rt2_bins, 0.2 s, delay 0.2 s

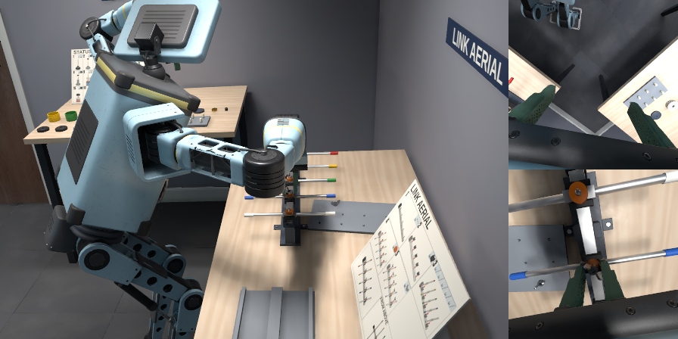R 413 -310 867, -1 0 -100, -89 45 1, 24. L 290 356 1136, 0 0 -100, 0 100 0, 110. Base. Camera -213 -1485 1628, 36 81 -46, 90 -43 -7

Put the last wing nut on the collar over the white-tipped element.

0 153 126 121 128 128 106 187 128 128 128 128 128 128 0 128 128 128
